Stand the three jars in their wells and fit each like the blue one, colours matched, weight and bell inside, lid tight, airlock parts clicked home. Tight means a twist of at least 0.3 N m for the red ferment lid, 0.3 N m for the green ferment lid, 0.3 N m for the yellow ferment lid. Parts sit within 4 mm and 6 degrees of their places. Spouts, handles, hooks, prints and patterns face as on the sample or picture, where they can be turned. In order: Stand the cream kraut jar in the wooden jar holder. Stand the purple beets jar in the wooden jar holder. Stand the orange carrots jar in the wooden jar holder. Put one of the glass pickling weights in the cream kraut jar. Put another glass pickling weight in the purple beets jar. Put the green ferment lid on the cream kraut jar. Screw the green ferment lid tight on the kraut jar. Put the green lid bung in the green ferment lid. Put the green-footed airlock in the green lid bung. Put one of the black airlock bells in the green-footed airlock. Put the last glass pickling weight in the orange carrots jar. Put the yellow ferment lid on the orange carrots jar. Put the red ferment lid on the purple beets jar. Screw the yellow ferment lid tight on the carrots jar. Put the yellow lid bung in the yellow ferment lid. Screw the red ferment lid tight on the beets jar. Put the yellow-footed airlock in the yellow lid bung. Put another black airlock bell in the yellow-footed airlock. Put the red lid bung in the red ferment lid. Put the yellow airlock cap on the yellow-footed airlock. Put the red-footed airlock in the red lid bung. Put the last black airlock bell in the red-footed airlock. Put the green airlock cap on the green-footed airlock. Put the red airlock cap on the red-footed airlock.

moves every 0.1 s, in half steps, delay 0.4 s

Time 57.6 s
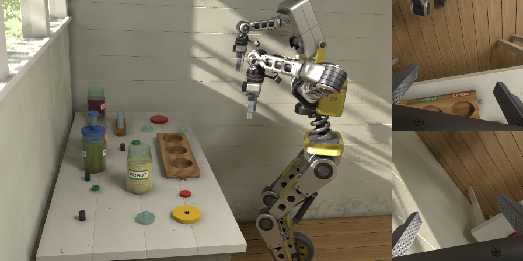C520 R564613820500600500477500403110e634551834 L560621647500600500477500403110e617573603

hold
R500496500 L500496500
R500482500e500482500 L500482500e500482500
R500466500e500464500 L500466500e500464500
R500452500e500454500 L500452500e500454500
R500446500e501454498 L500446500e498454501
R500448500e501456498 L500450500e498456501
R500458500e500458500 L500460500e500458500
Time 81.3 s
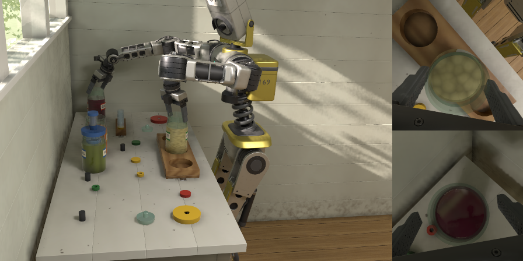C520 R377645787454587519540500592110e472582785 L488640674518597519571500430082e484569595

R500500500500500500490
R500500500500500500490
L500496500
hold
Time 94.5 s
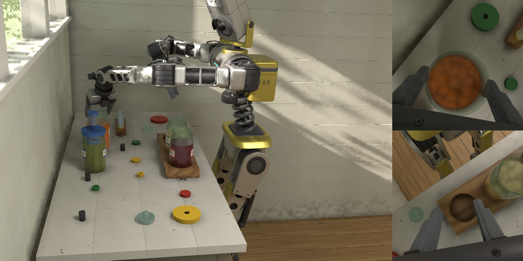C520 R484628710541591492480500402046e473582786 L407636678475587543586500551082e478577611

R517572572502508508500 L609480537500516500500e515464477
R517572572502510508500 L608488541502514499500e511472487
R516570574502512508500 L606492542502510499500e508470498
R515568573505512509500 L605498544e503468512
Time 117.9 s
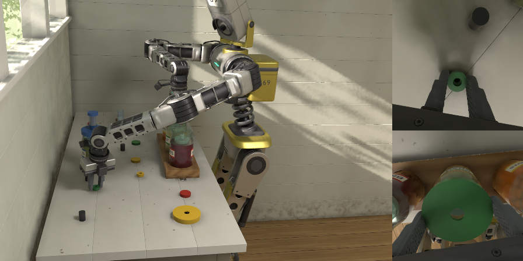C520 R487640674500600500489500599089e455579739 L419680594485597521580500560027e494599584

hold
R500502500500504500500
R499502498502494499500
R500500500502458499500
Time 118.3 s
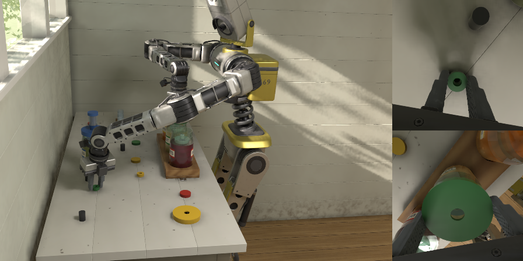C520 R487640674500600500557500582107e455580739 L419680594485597521580500560027e494599584

R500500500500418500500
R500500500500396500500
R500500500500392500500
R500500500500394500500
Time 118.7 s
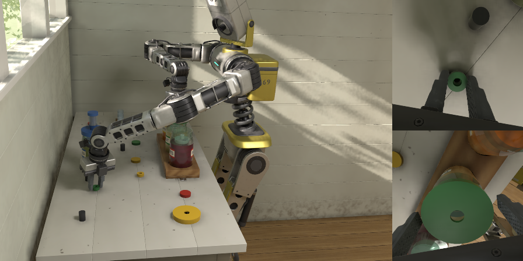C520 R487641674500600500556500583109e455580739 L419680594485597521580500560027e494599584

R500500500500394500500e500492500
R498500501500392500500
R500500500500392500500
R500500500500394500500
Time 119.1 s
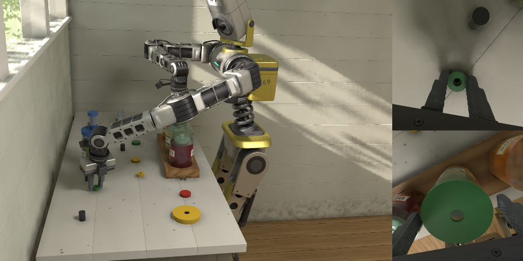C520 R487641674500600500486500599109e455580739 L419680594485597521580500560027e494599584

R500500500500394500500
R498500499500394500500
R500500500500394500500e500492500
R500500500500392500500
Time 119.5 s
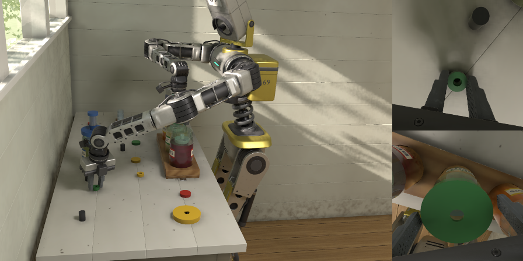C520 R487641674500600500420500560109e455579739 L419680594485597521580500560027e494599584

R500500500500392500500
R499502498500394500500
R500500500500394500500
R500500500500394500500
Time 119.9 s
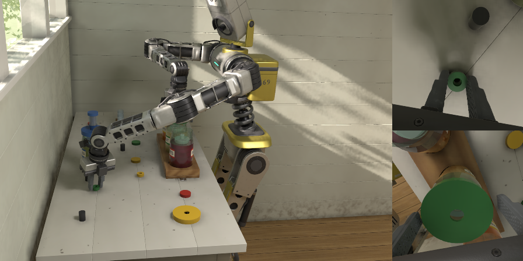C520 R487641674500600500401500486109e455577739 L419680594485597521580500560027e494599584

R500500500500394500500
R498500501502392499500
R498500501502392499500
R500500500500394500500
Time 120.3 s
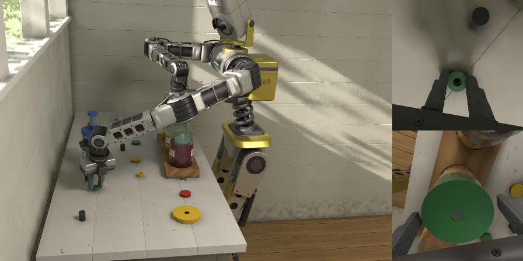C520 R487641674500600500440500420109e455577739 L419680594485597521580500560027e494599584

R500500500500394500500e500492500
R500500500500394500500
R499502498500392500500
R500502500500392500500
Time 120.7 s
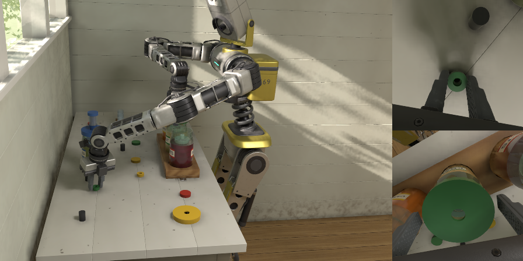C520 R487641674500600500514500401109e455577739 L419680594485597521580500560027e494599584

R500500500500394500500
R500500500500394500500
R500500500500400500500
R498500501500436500500
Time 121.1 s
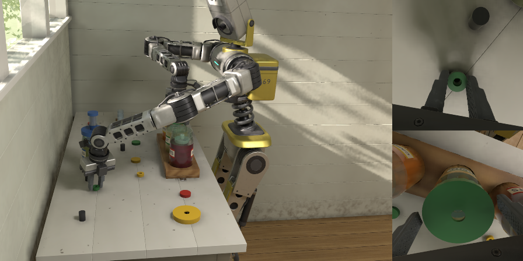C520 R487641674500600500580500440109e455576739 L419680594485597521580500560027e493599584

hold
hold
R499500498500500500460
R500500500502500499460
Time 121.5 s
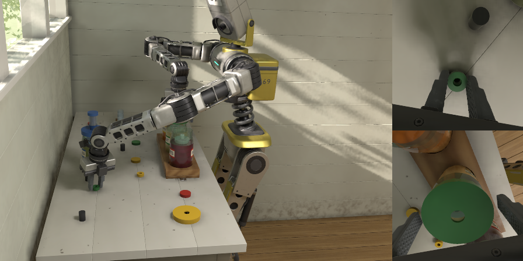C520 R487641674500600500600500509109e455576739 L419680594485597521580500560027e493599584

R500500500502500499460
R500500500500500500490
R500502500500500500490
R500514500500500500490
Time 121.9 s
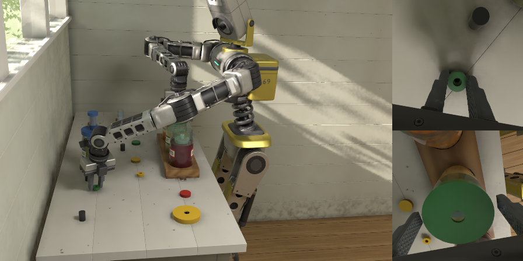C520 R487641674500600500599500514091e455576739 L419680594485597521580500560027e493599584

R500526500500508500500
R500530500500542500500
R500530500500580500500
R500530500502600499500e499514496
R500528500501604498500
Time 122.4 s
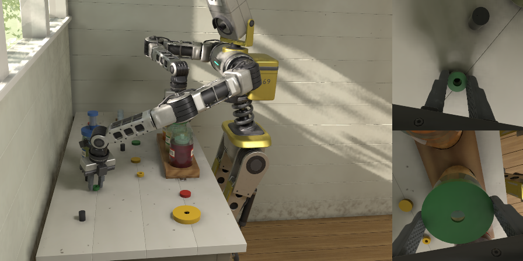C520 R487641674500600500599500513091e455576739 L419680594485597521580500560027e493599584

R498528501501604498500
R498528501501604498500
R498528501499604498500
R498528501499604498500
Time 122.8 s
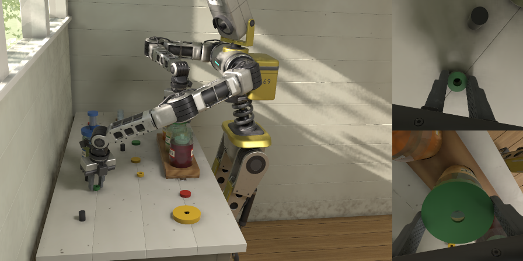C520 R487641674499600500591501458091e455577738 L419680594485597521580500560027e493599584

R498528501499604498500
R498526501499604498500
R498526501499604498500
R498526501499606498500
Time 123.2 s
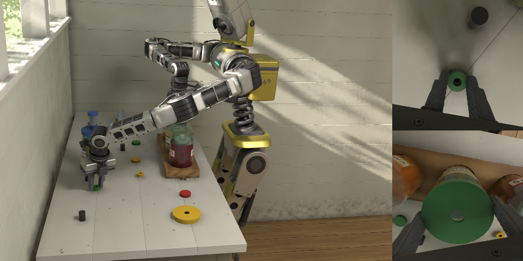C520 R487641674499600500538500407091e455578738 L419680594485597521580500560027e493599584

R499526502499606498500e500518506
R499526502499604498500
R499524502499604498500
R499524502500604500500
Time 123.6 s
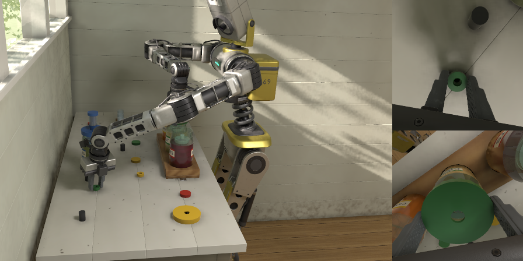C520 R487641674499600500464500407091e455581738 L419680594485597521580500560027e493599584

R499524502500604500500
R499524502500602500500
R499524502500586500500
R499524502500566500500
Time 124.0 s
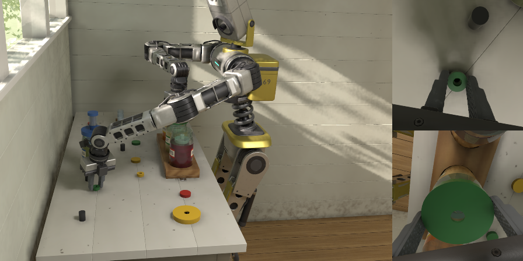C520 R487642674500600500410500456091e455582739 L419680594485597521580500560027e494599584

R499524502500558500500
R499522502500556500500
R501522502500556500500
R501522502500554500500
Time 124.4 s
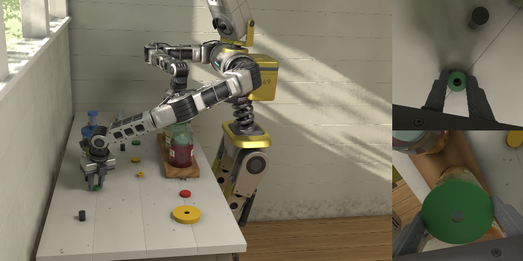C520 R487642674500600500402500521091e455584739 L419680594485597521580500560027e494599584

R501522502502536499500e499506502
hold
hold
hold
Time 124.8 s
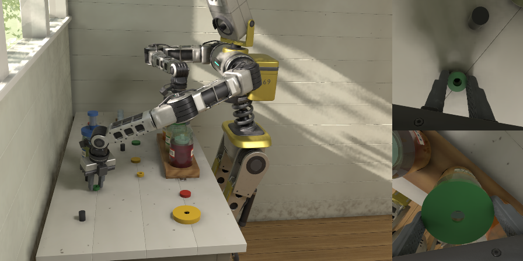C520 R487642674500600500417500556091e456586739 L419680594485597521580500560027e494599584

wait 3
L500504500
hold
hold
R501510502 L500490500
R502502501502504499519 L502476501500502500500
R502500501 L514458513500506500500
L529446530500510500500
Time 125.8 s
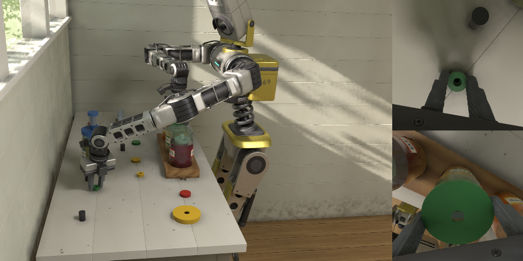C520 R487642674500600500423500564091e456585739 L419680594484597521580500560027e494599584

L543436546500512500500
R500496500 L554432556500512500500
R500478500 L560434563500510500500e530448465
R497460503500500500460 L563436566501510498500
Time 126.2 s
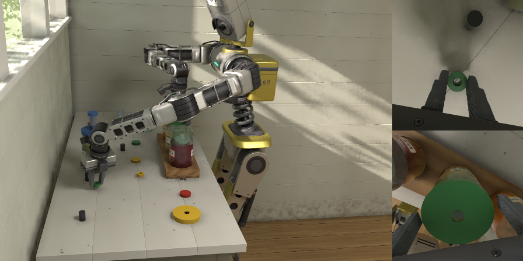C520 R487642674500600500424500565110e456585739 L421674596485597521582500557027e497593578

R484460517498500501460 L564438570501508498500
R468466534498500501460 L562440570502508499500
R447470551498502501473 L563442572500508500500
R432470564499502502500 L563444574499508498500
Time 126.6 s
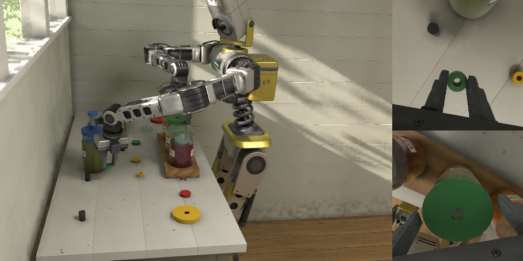C520 R487638674500600500424500565110e455582739 L432660608486597522586501551027e504582570

R424480570497502503500 L564448576499508498500
R422492573497502503500 L564450578502508499500
R425504574497502503500 L564454578502508499500e490470511
R428510577 L564456578499508498500
